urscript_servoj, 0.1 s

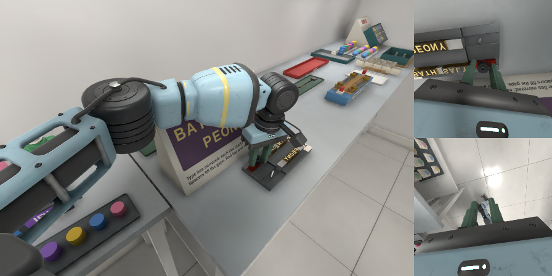R joints 117 82 -59 127 107 -111 78, 361 -383 984, 0 2 -100, -49 -87 -1, 26. L joints 123 5 -96 57 94 -87 -85, 621 28 841, -1 1 -100, -68 73 1, 31. Torso joints 332. Base. Head 21 40. Camera 217 31 1242, 71 27 -65, 36 -93 0
servoj([2.0438, 1.4277, -1.0231, 2.2179, 1.8630, -1.9295, 1.3607]) # right
rq_move(194) # right
servoj([2.1535, 0.0854, -1.6698, 0.9995, 1.6427, -1.5101, -1.4810]) # left
rq_move(184) # left
set_torso([0.332])
set_base([0.000, 0.000, 0.0000])
set_head([0.3667, 0.7048])

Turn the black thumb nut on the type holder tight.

servoj([2.1531, 0.0875, -1.6694, 1.0050, 1.6377, -1.5079, -0.9887]) # left
